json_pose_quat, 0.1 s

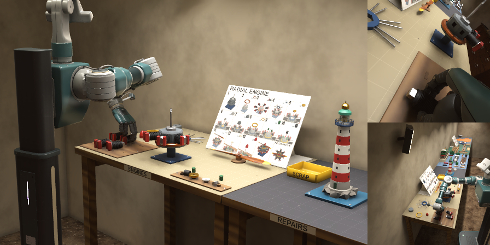R 492 27 827, 0 -1 -100, -34 -94 1, 28, tips 16 25 124, 23 68 125, 7 68 125, -10 40 64, -21 39 57. Base. Camera -1440 -1361 1433, 85 48 -22, 50 -87 0
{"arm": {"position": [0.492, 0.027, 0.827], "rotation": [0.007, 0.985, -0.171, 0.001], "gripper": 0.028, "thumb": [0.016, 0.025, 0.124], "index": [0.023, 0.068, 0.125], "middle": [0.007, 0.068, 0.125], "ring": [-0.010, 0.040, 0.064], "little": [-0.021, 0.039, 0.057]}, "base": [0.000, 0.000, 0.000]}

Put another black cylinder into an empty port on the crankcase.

{"arm": {"position": [0.492, 0.028, 0.834], "rotation": [0.004, 0.985, -0.171, -0.002], "gripper": 0.013, "thumb": [0.016, 0.044, 0.118], "index": [0.023, 0.058, 0.122], "middle": [0.005, 0.057, 0.121], "ring": [-0.010, 0.040, 0.061], "little": [-0.020, 0.039, 0.055]}}
